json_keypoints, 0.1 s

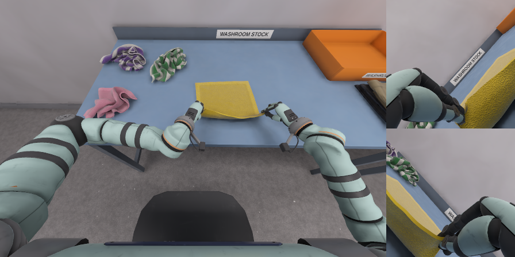R 483 -287 857, 57 23 -79, 74 28 61, 0, tips 12 38 104, 18 42 106, 4 34 102. L 484 -29 861, 56 -24 -79, -73 30 -61, 0, tips 12 -34 106, 18 -39 104, 4 -43 106. Base. Head 0 49. Camera 177 -1 1273, 48 0 -87, 0 -100 0
{"right": {"points": [414.7, -314.2, 951.9, 475.6, -289.7, 850.9, 490.4, -284.0, 863.2], "thumb": [12.0, 37.7, 104.0], "index": [18.4, 42.4, 105.6], "middle": [3.8, 34.0, 102.5]}, "left": {"points": [416.9, -0.8, 956.0, 476.7, -26.4, 854.6, 491.4, -32.4, 866.8], "thumb": [12.1, -34.0, 105.7], "index": [17.6, -39.3, 104.4], "middle": [4.1, -42.6, 105.7]}, "base": [0.0, 0.0, 0.000], "head": [0.000, 0.849]}

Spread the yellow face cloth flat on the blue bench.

{"right": {"points": [403.8, -314.3, 942.0, 466.4, -289.3, 842.3, 480.9, -283.7, 854.8], "thumb": [18.5, 73.8, 79.7], "index": [14.3, 14.5, 88.7], "middle": [4.8, 26.0, 96.9]}, "left": {"points": [405.9, 0.0, 946.5, 467.3, -26.4, 846.3, 481.9, -32.4, 858.9], "thumb": [19.7, -79.3, 78.1], "index": [14.4, -16.8, 89.6], "middle": [4.2, -28.4, 97.3]}, "base": [0.0, 0.1, 0.000]}
